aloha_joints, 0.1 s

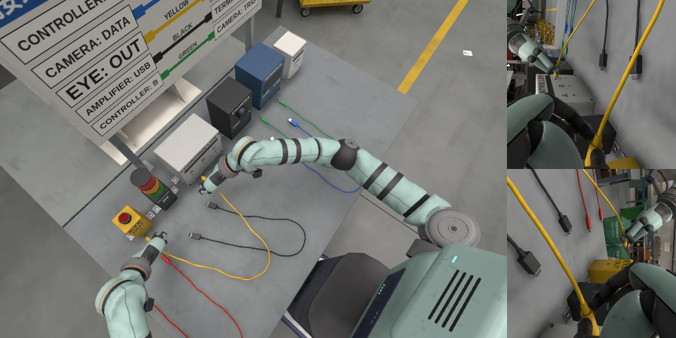R joints 88 30 -49 71 93 -67 -34, 674 32 93, 57 3 -82, -5 100 0, 3, tips 15 27 90, 15 47 91, 5 38 53. L joints 73 67 -45 82 121 -65 -59, 665 255 92, 57 2 -82, -4 100 0, 3, tips 15 -27 90, 16 -47 92, 5 -37 53. Torso joints 166. Base. Camera 410 144 821, 23 -31 -92, -76 -65 2
[1.283, 1.175, -0.786, 1.424, 2.119, -1.131, -1.023, 0.03, 0.015, -0.027, 0.090, 0.016, -0.047, 0.092, 0.005, -0.037, 0.053, 1.534, 0.524, -0.847, 1.236, 1.617, -1.162, -0.590, 0.04, 0.015, 0.027, 0.090, 0.015, 0.047, 0.091, 0.005, 0.038, 0.053, 0.166, 0.000, 0.000, 0.000]

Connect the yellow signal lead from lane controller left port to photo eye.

[1.261, 1.120, -0.785, 1.357, 2.090, -1.106, -1.087, 0.00, 0.016, -0.030, 0.089, 0.016, -0.043, 0.090, 0.005, -0.037, 0.053, 1.523, 0.469, -0.840, 1.118, 1.636, -1.140, -0.695, 0.00, 0.015, 0.030, 0.089, 0.016, 0.044, 0.089, 0.005, 0.038, 0.054, 0.166, 0.000, 0.000, 0.000]
